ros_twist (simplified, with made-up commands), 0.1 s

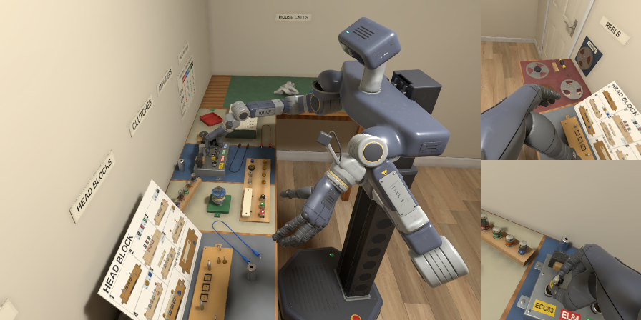R 535 -311 101, 7 27 -96, 97 -26 0, 5, tips 15 34 123, 16 62 125, 6 45 63, -10 43 56, -22 42 51. L 376 394 418, 67 -37 -65, -28 -93 23, 96, tips 15 12 123, 21 -106 124, 4 -106 125, -13 -107 122, -28 -104 102. Base. Camera 514 922 972, -7 -80 -59, -100 9 -1

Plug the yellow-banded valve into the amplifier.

right_twist: {linear: {x: -0.005, y: -0.002, z: -0.028}, angular: {x: 0.00, y: 0.00, z: 0.00}}
right_gripper: {position: 0.000}
right_thumb: {thumb_x: 0.000, thumb_y: 0.000, thumb_z: 0.000}
right_index: {index_x: 0.000, index_y: 0.000, index_z: 0.000}
right_middle: {middle_x: 0.000, middle_y: 0.000, middle_z: 0.000}
right_ring: {ring_x: 0.000, ring_y: 0.000, ring_z: 0.000}
right_little: {little_x: 0.000, little_y: 0.000, little_z: 0.000}
left_twist: {linear: {x: 0.000, y: 0.000, z: 0.000}, angular: {x: 0.00, y: 0.00, z: 0.00}}
left_gripper: {position: 0.096}
left_thumb: {thumb_x: 0.000, thumb_y: 0.000, thumb_z: 0.000}
left_index: {index_x: 0.000, index_y: 0.000, index_z: 0.000}
left_middle: {middle_x: 0.000, middle_y: 0.000, middle_z: 0.000}
left_ring: {ring_x: 0.000, ring_y: 0.000, ring_z: 0.000}
left_little: {little_x: 0.000, little_y: 0.000, little_z: 0.000}
cmd_vel: {linear: {x: 0.000, y: 0.000}, angular: {z: 0.00}}
